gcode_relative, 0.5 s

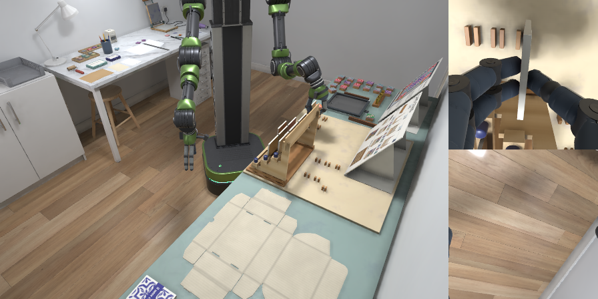R 692 -326 42, 19 -3 -98, 96 -22 19, 126, tips 0 -75 146, 12 74 147, -12 74 147. L 591 287 147, 1 1 -100, 71 70 1, 2, tips 0 10 145, 12 -9 147, -12 -8 147. Base. Camera 1759 -322 914, -78 11 -61, 16 99 -3

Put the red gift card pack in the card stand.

T2 G91 G1 X10.5 Y-30.6 Z104.0 A1.8 B-2.5 C0.0 S0.0
